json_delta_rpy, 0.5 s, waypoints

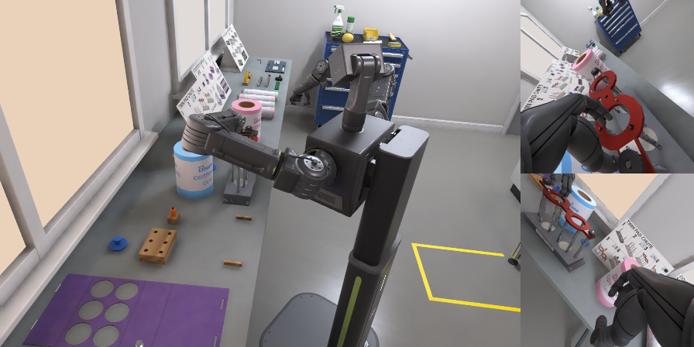R 504 -480 1046, 0 0 -100, 77 64 0, 20, tips 14 16 91, 14 61 91, 5 36 62, -9 33 56, -18 33 50. L 498 -20 997, 0 0 -100, -57 82 0, 48, tips 3 -8 103, 20 -68 105, 5 -69 105, -8 -34 55, -18 -33 50. Base. Camera -306 982 1735, 48 -69 -55, -80 -60 5

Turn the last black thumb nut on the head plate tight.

{"right": {"position": {"x": -1.4, "y": -0.9, "z": 0.3}, "rotation": {"roll": 0.1, "pitch": 0.0, "yaw": 0.0}, "thumb": {"thumb_x": -0.4, "thumb_y": -0.7, "thumb_z": -0.1}, "index": {"index_x": -0.5, "index_y": 0.0, "index_z": -0.3}, "middle": {"middle_x": 0.0, "middle_y": 0.0, "middle_z": -0.5}, "ring": {"ring_x": -0.1, "ring_y": 0.6, "ring_z": -0.8}, "little": {"little_x": 0.2, "little_y": 0.1, "little_z": 0.0}}, "left": {"position": {"x": -23.9, "y": -2.7, "z": 0.2}, "rotation": {"roll": -0.1, "pitch": -0.1, "yaw": 0.2}, "grip": 0.54, "thumb": {"thumb_x": 11.0, "thumb_y": -3.7, "thumb_z": 1.0}, "index": {"index_x": 0.0, "index_y": -0.2, "index_z": 0.0}, "middle": {"middle_x": 0.8, "middle_y": -0.4, "middle_z": -0.1}, "ring": {"ring_x": -0.1, "ring_y": -0.1, "ring_z": -0.8}, "little": {"little_x": 0.4, "little_y": -0.3, "little_z": -0.8}}, "base": {"forward": -0.2, "left": 0.0, "turn_left": 0.0}}
